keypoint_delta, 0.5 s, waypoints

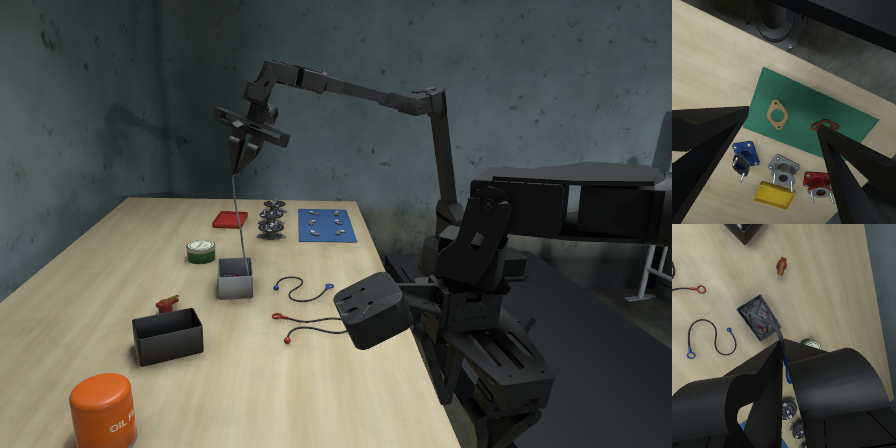R -188 213 944, -32 94 -8, -94 -32 9, 3. L 120 290 341, 0 100 4, 23 4 -97, 66. Camera 466, 1 32 95, 100 -4 0

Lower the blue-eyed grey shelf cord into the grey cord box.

R472657487541506513548515512 L500500500500501500500501500
